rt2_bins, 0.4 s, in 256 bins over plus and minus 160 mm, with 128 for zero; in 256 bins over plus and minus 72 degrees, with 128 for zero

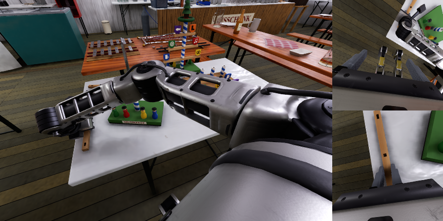R 566 29 18, 51 -15 -85, -29 -96 0, 19. L 386 120 354, 0 0 -100, 0 -100 0, 110. Base. Head -38 45. Camera 104 -50 449, 56 -43 -71, -61 -79 0

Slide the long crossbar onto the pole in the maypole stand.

0 126 125 152 128 128 129 254 128 128 128 128 128 128 0 128 128 128 128 128
